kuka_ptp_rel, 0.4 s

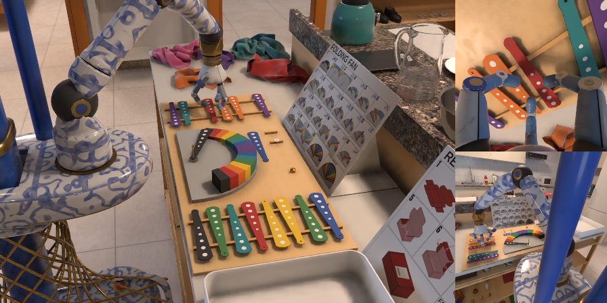R joints -19 41 26 95 -22 49 -62, 457 303 840, 1 0 -100, -45 90 0, 40, tips 0 -28 133, 25 14 132, -24 14 132. Torso joints 482. Base. Camera 216 -1170 1573, 16 84 -52, 98 -20 -2

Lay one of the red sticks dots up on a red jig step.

PTP_REL {A1 -0.34, A2 2.18, A3 -0.61, A4 0.28, A5 -0.66, A6 -2.24, A7 0.42}
GRIP(39.9)
